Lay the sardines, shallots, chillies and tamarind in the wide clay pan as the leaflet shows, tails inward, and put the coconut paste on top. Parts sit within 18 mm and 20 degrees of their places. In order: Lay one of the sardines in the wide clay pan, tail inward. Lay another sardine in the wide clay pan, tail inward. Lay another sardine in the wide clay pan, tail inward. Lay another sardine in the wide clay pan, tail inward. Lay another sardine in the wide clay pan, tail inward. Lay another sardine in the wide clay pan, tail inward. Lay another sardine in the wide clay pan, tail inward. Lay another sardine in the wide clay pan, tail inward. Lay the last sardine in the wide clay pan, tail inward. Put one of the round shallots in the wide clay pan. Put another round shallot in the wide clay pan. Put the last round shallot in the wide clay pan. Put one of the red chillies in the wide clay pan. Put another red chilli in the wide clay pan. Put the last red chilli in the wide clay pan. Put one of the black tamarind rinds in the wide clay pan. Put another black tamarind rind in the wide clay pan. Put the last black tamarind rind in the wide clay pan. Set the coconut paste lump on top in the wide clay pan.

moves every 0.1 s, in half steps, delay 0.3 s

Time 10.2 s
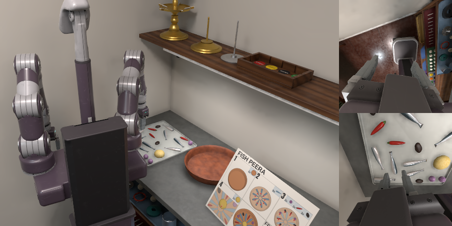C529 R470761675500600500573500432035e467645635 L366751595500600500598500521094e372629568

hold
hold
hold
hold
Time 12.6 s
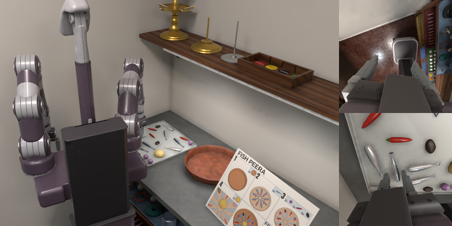C529 R467777675500600500572500431035e466658642 L366752595500600500598500521094e372630567

hold
hold
R498498498500500500482
hold
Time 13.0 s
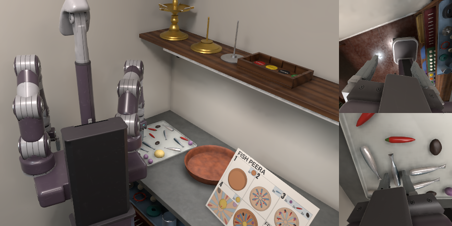C529 R467781675500600500573500431035e466661644 L366752595500600500598500521094e372630567

hold
hold
hold
hold
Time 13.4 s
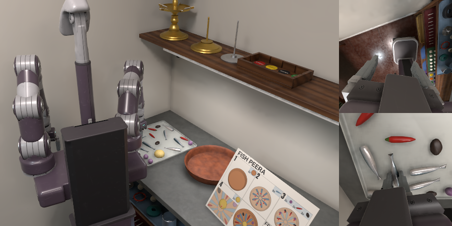C529 R467781675499600500572500431020e466661644 L366752594500600500598500521094e372630567

R501478496
R505454495502502498500
R523428479502504498500
R547418461500508500500
R574432441498516500500
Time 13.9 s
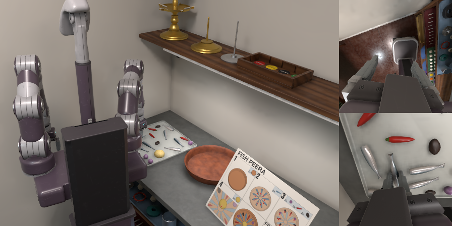C529 R467778675500600500572500431019e466660644 L366752595500600500598500521094e372630567

R595460426498522500500 L500498498
R604482417498526500500
R607494413498528500500
R609498414500530498500
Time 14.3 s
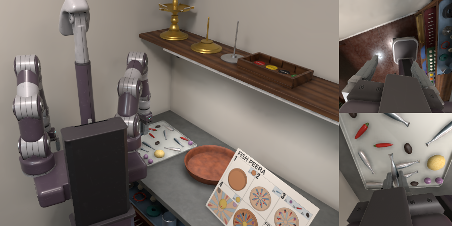C529 R479764666500600501567500425019e471647634 L366752594500600500598500521094e372630567

R609500414500530498500
R607498413498532498500
R607498413498532498500
R609500412498532498500
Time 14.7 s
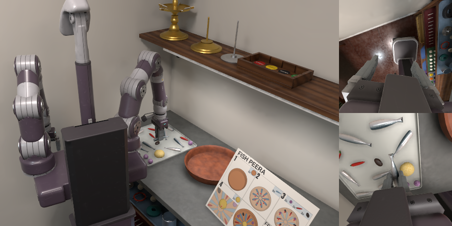C529 R501763649499600501551501414019e485643624 L366752595500600500598500521094e372630567

R609500414498530500500
R608502416498526500500
R604504417498524498500
R590512427498520498500
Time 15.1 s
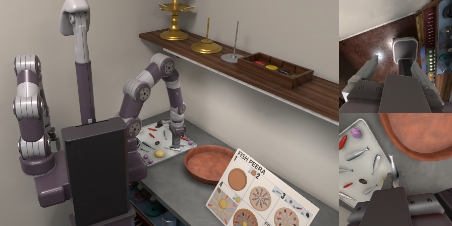C529 R523763632499600501530501405019e500642613 L366752595500600500598500521094e372630567

R574518441498514498500
R549524461498508498500
R528524478
R510514489
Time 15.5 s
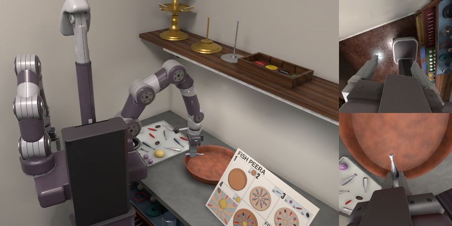C529 R543765616499600501515501401019e512646603 L366752594500600500598500521094e372630567

hold
R498498498
hold
R500500500
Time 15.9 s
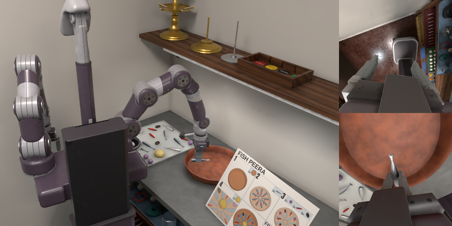C529 R548769612500600500513501401019e518650600 L366752594500600500598500521094e372630567

hold
hold
hold
hold
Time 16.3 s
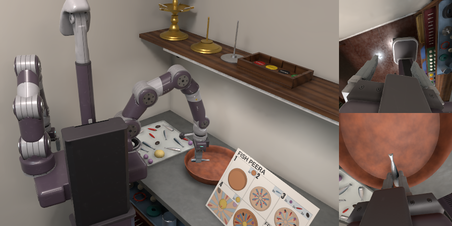C529 R548769612500600500513500401019e518650600 L366752594500600500598500521094e372630567

hold
hold
R498498500
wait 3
R498510498
R498524498
R498534498
R498536498498500500500
R498532498
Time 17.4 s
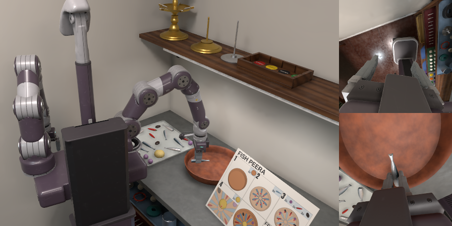C529 R548771612500600500513500401019e518651600 L366752594500600500598500521094e372630567

R498526498
R498516498
R498508498500500498509
hold
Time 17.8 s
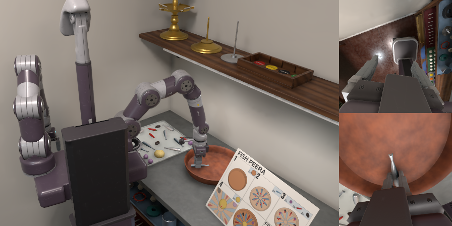C529 R549778612500600499513499401019e522656602 L366752594500600500598500521094e372630567

hold
R498498500
hold
hold
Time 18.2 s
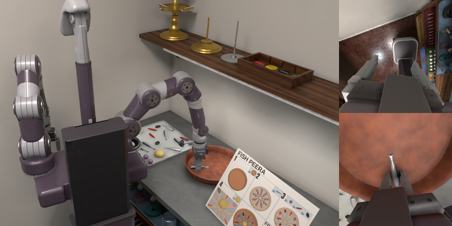C529 R548780612501600499513499401028e523658602 L366752594500600500598500521094e372630567

R498482500502500502500
R497462504
R487438516502504500500
R472426534500510500507
R454436562500518500500
R440456584500526502500
